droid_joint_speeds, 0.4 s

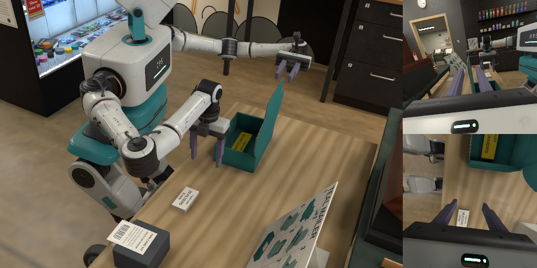R joints 87 43 -78 121 -87 99 -6, 375 -154 106, 1 1 -100, 99 -12 1, 78. L joints 65 41 -41 50 146 -97 100, 549 201 272, -10 -100 0, -100 10 0, 36. Torso joints 229. Base. Camera 647 -1099 939, -24 77 -60, 95 32 4

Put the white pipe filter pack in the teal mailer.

[-0.19, 0.86, 0.06, 0.37, -0.07, -0.11, -0.43, 0.39, 0.00, 0.00, 0.00, 0.00, 0.00, 0.00, 0.00, 0.72, 0.000, 0.000, 0.000, 0.000]
